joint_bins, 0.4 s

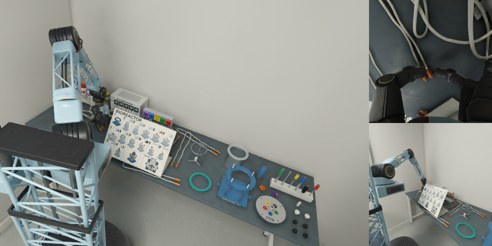R joints -30 59 -18 103 34 22 48, 683 156 825, 2 -5 -100, 51 -86 6, 16, tips 0 -21 158, 30 125 157, 0 18 160, -30 124 157. Torso joints 648. Base. Camera -588 -432 2015, 78 1 -62, 15 -97 17

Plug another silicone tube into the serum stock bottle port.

131 134 131 125 129 124 127 12 128 130 128 128 128 128 128 124 128 128 128 128 128 128 128 128
